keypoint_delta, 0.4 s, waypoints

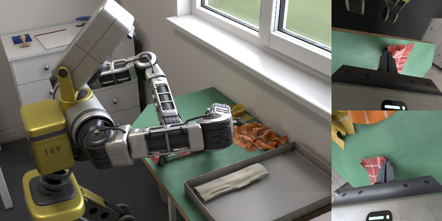R 125 853 1196, -10 90 42, 39 42 -82, 2. L -54 851 1113, -18 91 38, -39 -42 82, 2. Base. Camera 875, -3 50 86, 100 5 0

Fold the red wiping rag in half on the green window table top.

R502502496501502498497498505 L501502495502501497499498505 B500500500
